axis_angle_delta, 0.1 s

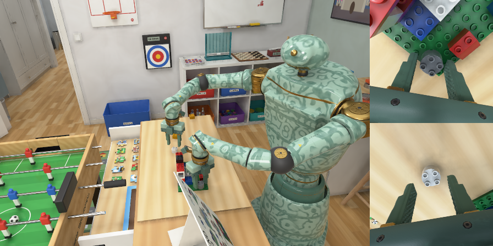R 571 -330 63, 0 0 -100, -68 73 0, 47. L 584 -38 36, 0 0 -100, -99 -12 0, 41. Base. Camera 974 661 780, -37 -79 -49, -89 45 -4

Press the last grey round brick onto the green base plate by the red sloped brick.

right position: 0.0 0.0 -0.1
left position: -0.1 -0.1 0.2; rotation: 0.14 0.99 0.08 0.2; gripper: 4.6
base: 0.0 0.0 0.0
